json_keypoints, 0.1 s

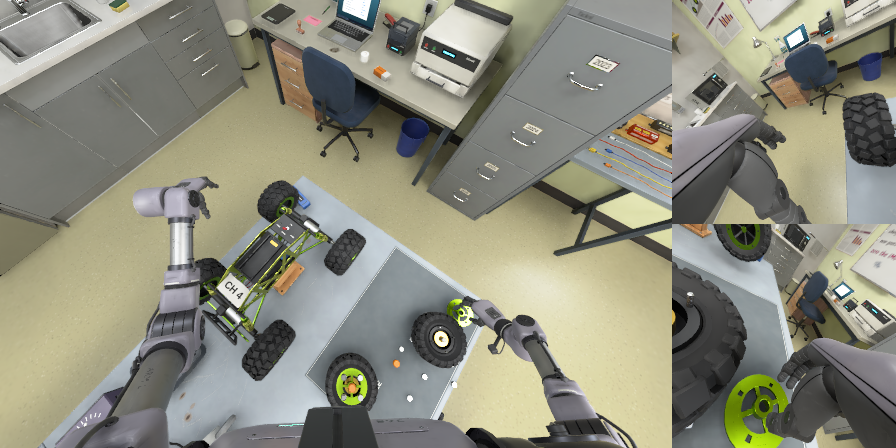R 193 -532 804, 0 0 -100, 94 34 0, 41, tips 15 19 124, 23 75 125, 5 75 125, -11 40 66, -27 38 60. L 593 424 1073, 0 0 -100, -100 0 0, 96, tips 15 12 123, 26 -105 124, 5 -106 125, -16 -106 122, -40 -102 103. Base. Camera 216 -2 1773, 36 -1 -93, -4 -100 0
{"right": {"points": [192.8, -532.7, 924.3, 164.1, -542.8, 804.3, 221.4, -522.0, 804.3], "thumb": [14.9, 19.0, 124.4], "index": [23.0, 75.2, 125.5], "middle": [5.0, 74.6, 125.5], "ring": [-11.3, 40.1, 66.0], "little": [-27.0, 37.6, 59.5]}, "left": {"points": [592.6, 423.8, 1192.8, 534.7, 423.8, 1072.8, 650.7, 423.9, 1072.8], "thumb": [15.0, 12.0, 123.1], "index": [25.9, -105.4, 124.4], "middle": [5.0, -106.2, 125.3], "ring": [-16.1, -106.3, 121.7], "little": [-39.7, -102.0, 103.2]}, "base": [0.0, 0.0, 0.000]}

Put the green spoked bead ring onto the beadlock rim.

{"right": {"points": [192.2, -531.9, 920.9, 163.3, -542.1, 800.9, 220.6, -521.3, 800.8], "thumb": [15.0, 18.8, 124.7], "index": [22.7, 75.3, 125.5], "middle": [5.0, 74.9, 125.7], "ring": [-11.5, 39.9, 65.4], "little": [-27.1, 37.6, 59.6]}, "left": {"points": [592.5, 424.1, 1192.8, 534.5, 424.0, 1072.8, 650.5, 424.0, 1072.8]}}
